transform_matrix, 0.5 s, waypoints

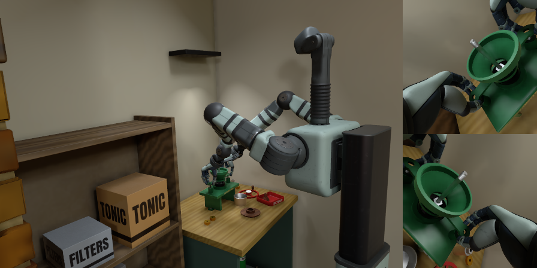R 610 -79 140, 0 0 -100, 96 29 0, 21, tips 12 19 105, 20 52 105, 5 52 105, -8 36 47. L 570 79 142, 1 2 -100, -99 -16 -1, 21, tips 13 -22 104, 20 -55 105, 5 -56 105, -8 -36 47. Base. Camera -462 957 639, 76 -62 -18, -64 -77 -5
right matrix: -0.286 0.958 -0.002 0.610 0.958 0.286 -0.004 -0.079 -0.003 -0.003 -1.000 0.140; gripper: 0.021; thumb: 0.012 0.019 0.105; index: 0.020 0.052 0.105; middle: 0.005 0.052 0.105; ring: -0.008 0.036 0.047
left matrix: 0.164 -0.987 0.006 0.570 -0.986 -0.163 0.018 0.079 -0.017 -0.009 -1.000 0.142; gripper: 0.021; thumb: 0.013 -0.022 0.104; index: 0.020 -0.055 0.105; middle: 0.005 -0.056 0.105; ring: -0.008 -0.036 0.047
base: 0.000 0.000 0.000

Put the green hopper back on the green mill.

right matrix: -0.285 0.958 -0.001 0.609 0.958 0.285 -0.004 -0.079 -0.004 -0.002 -1.000 0.124; gripper: 0.006; thumb: 0.015 0.037 0.100; index: 0.018 0.043 0.102; middle: 0.005 0.045 0.102
left matrix: 0.163 -0.987 0.007 0.570 -0.986 -0.163 0.019 0.079 -0.018 -0.010 -1.000 0.126; gripper: 0.006; thumb: 0.013 -0.037 0.100; index: 0.019 -0.047 0.103; middle: 0.005 -0.049 0.102
